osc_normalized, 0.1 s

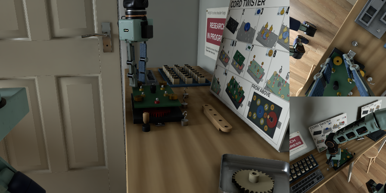R 438 191 68, 0 1 -100, 67 74 1, 34. Base. Camera 401 -610 261, 7 95 -30, 100 -8 -2

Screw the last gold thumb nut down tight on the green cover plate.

[-0.004, -0.001, 0.002, 0.005, 0.000, 0.331, 0.50, 0.000, 0.000, 0.000]
